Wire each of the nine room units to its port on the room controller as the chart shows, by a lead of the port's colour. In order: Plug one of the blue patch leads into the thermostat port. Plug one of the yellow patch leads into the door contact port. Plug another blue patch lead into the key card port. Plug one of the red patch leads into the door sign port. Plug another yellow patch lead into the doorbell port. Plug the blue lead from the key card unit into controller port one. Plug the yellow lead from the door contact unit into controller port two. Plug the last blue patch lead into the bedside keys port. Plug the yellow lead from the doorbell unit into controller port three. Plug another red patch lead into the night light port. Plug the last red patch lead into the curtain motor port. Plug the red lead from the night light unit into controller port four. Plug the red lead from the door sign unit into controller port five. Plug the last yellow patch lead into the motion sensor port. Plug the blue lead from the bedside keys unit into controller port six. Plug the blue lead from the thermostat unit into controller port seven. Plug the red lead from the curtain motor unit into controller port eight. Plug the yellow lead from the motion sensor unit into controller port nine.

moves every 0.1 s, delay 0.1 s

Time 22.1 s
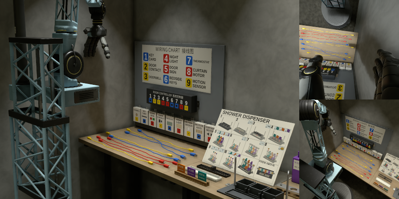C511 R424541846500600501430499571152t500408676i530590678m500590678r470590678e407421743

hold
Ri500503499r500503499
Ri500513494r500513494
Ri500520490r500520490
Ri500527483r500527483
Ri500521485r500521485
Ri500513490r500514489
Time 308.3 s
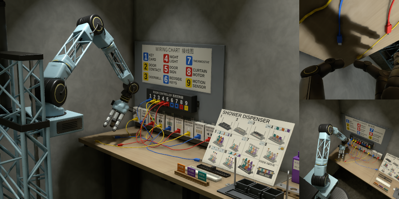C511 R447656844457590495490490401023t500475658i530625657m500522660r470625657e424505801

R517518512500505500500
R509509506
hold
R500500501
hold
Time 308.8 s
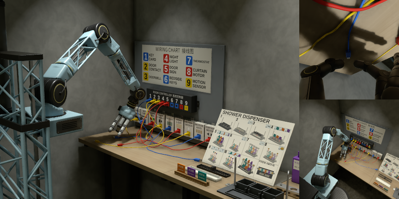C511 R453663848456590497484489402023t500475658i530625657m500522660r470625657e428511803

hold
hold
R500508498501499500500
R501516497
R501518498500499500500
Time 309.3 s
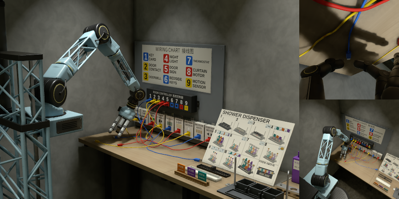C511 R453666848456590498485490402023t500475658i530625657m500522660r470625657e429513804

R501515499
R500513499
R500511499
R500506500
hold
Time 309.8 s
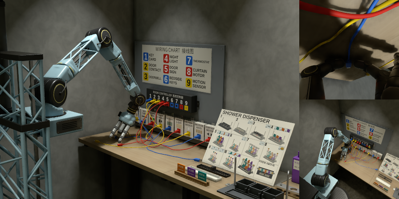C511 R453672848457590497486490402023t500476658i530625657m500522660r470625657e431517806

hold
R500502499t500501500m500498500
Rt500505500m500495500
R500502499m500495500
Rm500495500
Rt500503501m500495500
Rt500499500i500499501m500498498r500499501
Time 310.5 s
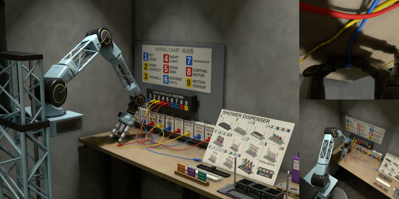C511 R454672848457590498486491401014t500480657i530625657m500517661r470625657e431517806

R500500499t500501499i500496503m500494496r500494505
R500493499t500507496i500495505m500486491r500493506
R499484497t500513493i500493506m500478487r500492506
R493477485500504500500t500510495i500492506m500484492r500492506
R486476472500508500500t500508497i500492506m500489495r500492506
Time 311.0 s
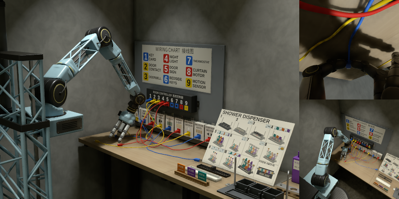C511 R453668847457590498485490402011t500480657i530618662m500515659r470616663e429511803

R481478462500510500500t500507497i500492505r500492505
R480479459499510500500i500492505r500492505
R479477458499507501500t500509496i500492505m500486493r500492505
R479472458t500511495i500492505m500483491r500492505
R482467462500493501500t500513493i500492505m500480489r500492504
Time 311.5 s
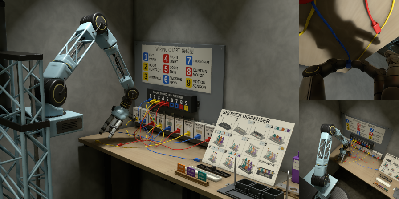C511 R443656826457590505470491405011t500480657i530606670m500515659r470604672e424492789

R484462467500484501500t500514492i500491504m500478487r500494503
R488462474499478501500t500515491i500493503m500475485r500495502
R491464479499476500500t500516491i500495502m500474484r500496502
R492466482499475501500
R492467483499475501500
